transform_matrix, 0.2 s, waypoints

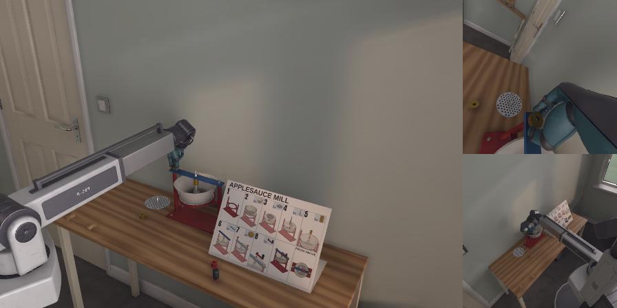R 709 355 240, 0 -1 -100, 11 99 -1, 25, tips 15 24 122, 24 64 123, 7 64 123, -9 32 78, -18 32 70. Base. Camera 51 -1058 995, 51 75 -41, 83 -56 1
matrix: -0.994 0.106 -0.002 0.709 0.106 0.994 -0.007 0.355 0.001 -0.007 -1.000 0.240; gripper: 0.025; thumb: 0.015 0.024 0.122; index: 0.024 0.064 0.123; middle: 0.007 0.064 0.123; ring: -0.009 0.032 0.078; little: -0.018 0.032 0.070
base: 0.000 0.000 0.000

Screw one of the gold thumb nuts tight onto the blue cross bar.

matrix: -0.939 0.345 -0.004 0.709 0.345 0.939 -0.008 0.355 0.001 -0.009 -1.000 0.240; gripper: 0.005; thumb: 0.019 0.056 0.109; index: 0.021 0.046 0.117; middle: 0.006 0.047 0.115; ring: -0.009 0.031 0.074; little: -0.017 0.031 0.067
